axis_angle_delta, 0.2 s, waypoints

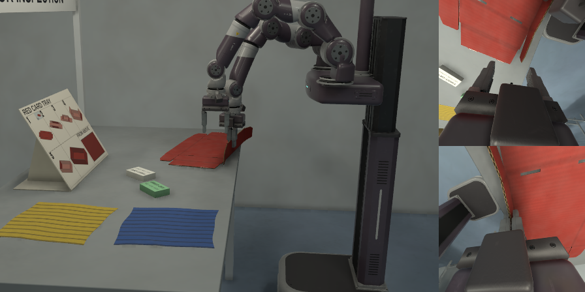R 438 78 48, -1 -1 -100, 98 -18 0, 6. L 487 225 140, 0 0 -100, -100 -6 0, 70. Base. Camera 266 2083 580, 11 -96 -26, -99 -11 1

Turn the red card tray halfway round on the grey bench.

right position: 0.7 0.1 0.0; rotation: -0.01 0.01 -1.00 6.8; gripper: 0.4
left position: 0.0 0.1 0.0; rotation: 0.99 0.15 0.03 0.1
base: -0.1 0.0 0.0
